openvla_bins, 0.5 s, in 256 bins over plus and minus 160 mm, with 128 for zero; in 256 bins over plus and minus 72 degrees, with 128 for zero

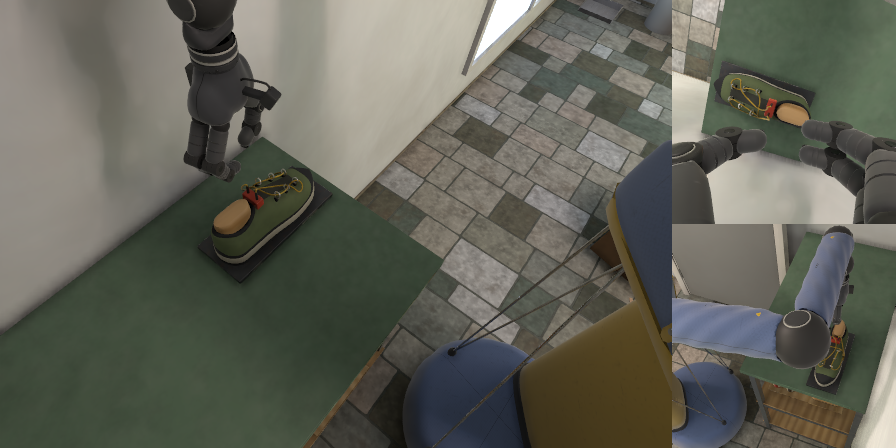R -162 -112 674, -5 55 84, -40 75 -52, 35, tips 0 -30 159, 15 28 160, -15 28 160. Base. Camera 792, 5 -54 -84

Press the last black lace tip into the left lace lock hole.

done
